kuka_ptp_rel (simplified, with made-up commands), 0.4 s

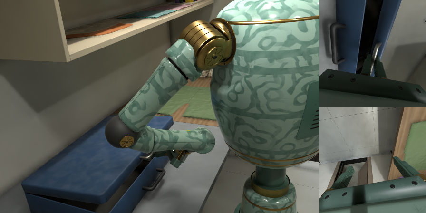R joints -1 6 16 120 35 -122 76, 361 -409 183, 27 -32 -91, 77 64 0, 110. L joints 26 49 -102 123 25 -151 98, 271 306 159, 75 53 -39, 32 23 92, 10. Torso joints 469. Base. Camera -601 719 748, 81 -43 -39, -50 -86 -9

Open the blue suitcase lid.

R: PTP_REL {A1 0.02, A2 -0.01, A3 0.03, A4 0.03, A5 0.04, A6 -0.06, A7 -0.01}
L: PTP_REL {A1 -4.93, A2 3.06, A3 8.03, A4 6.18, A5 -5.09, A6 -0.40, A7 -7.59}
L: GRIP(7.4)
